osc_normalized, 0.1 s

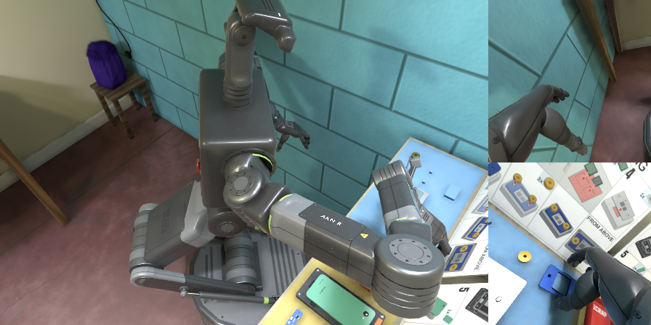R 456 -258 836, 1 -2 -100, 73 -69 2, 76, tips 15 1 125, 24 93 126, 6 92 126, -10 40 66, -22 39 60. L 238 325 611, 0 0 -100, -100 0 0, 96, tips 15 12 123, 21 -106 124, 4 -106 125, -13 -107 122, -28 -104 102. Base. Camera 51 -672 1688, -1 66 -75, 99 -8 -9

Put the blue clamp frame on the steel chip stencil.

[-0.002, 0.001, -0.017, 0.000, 0.000, 0.000, -0.59, 0.000, 0.000, 0.000, 0.000, 0.000, 0.000, 0.000, 0.000, 0.000, 0.000, 0.000, 0.000, 0.000, 0.000, 0.000, 0.000, 0.000, 0.000, 0.000, 0.000, 0.000, -1.00, 0.000, 0.000, 0.000, 0.000, 0.000, 0.000, 0.000, 0.000, 0.000, 0.000, 0.000, 0.000, 0.000, 0.000, 0.000, 0.000, 0.000, 0.000]
